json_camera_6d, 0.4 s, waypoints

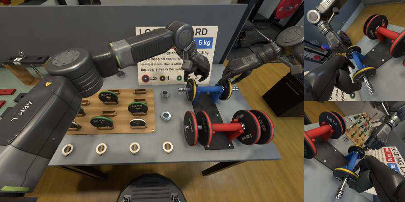R 352 -86 562, -1 49 87, -100 2 -2, 17, tips 15 24 125, 15 69 126, 7 43 74, -10 40 66, -21 40 59. L 183 -94 539, -1 48 88, -100 0 -1, 30, tips 15 -16 124, 15 -78 125, 6 -43 74, -10 -40 66, -21 -39 59. Base. Head -2 47. Camera 1323, 0 -61 -79
{"right": {"position": [0.352, -0.086, 0.562], "rotation": [0.025, 0.871, -0.490, -1.000, 0.016, -0.023], "gripper": 0.017, "thumb": [0.015, 0.024, 0.125], "index": [0.015, 0.069, 0.126], "middle": [0.007, 0.043, 0.074], "ring": [-0.010, 0.040, 0.066], "little": [-0.021, 0.040, 0.059]}, "left": {"position": [0.183, -0.094, 0.539], "rotation": [0.010, 0.875, -0.484, -1.000, 0.005, -0.013], "gripper": 0.030, "thumb": [0.015, -0.016, 0.124], "index": [0.015, -0.078, 0.125], "middle": [0.006, -0.043, 0.074], "ring": [-0.010, -0.040, 0.066], "little": [-0.021, -0.039, 0.059]}, "base": [0.000, 0.000, 0.000], "head": [-0.032, 0.819]}

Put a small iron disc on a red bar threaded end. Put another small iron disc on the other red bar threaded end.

{"right": {"position": [0.296, -0.107, 0.523], "rotation": [0.028, 0.845, -0.534, -0.999, 0.032, -0.002], "gripper": 0.051, "thumb": [0.015, -0.001, 0.125], "index": [0.015, 0.094, 0.126], "middle": [0.007, 0.043, 0.074], "ring": [-0.010, 0.040, 0.066], "little": [-0.022, 0.039, 0.059]}, "left": {"position": [0.095, -0.100, 0.514], "rotation": [0.010, 0.839, -0.544, -1.000, 0.003, -0.013], "gripper": 0.065, "thumb": [0.015, 0.009, 0.124], "index": [0.015, -0.102, 0.125], "middle": [0.006, -0.043, 0.074], "ring": [-0.010, -0.041, 0.066], "little": [-0.021, -0.039, 0.059]}, "base": [0.000, 0.000, 0.000], "head": [-0.033, 0.819]}
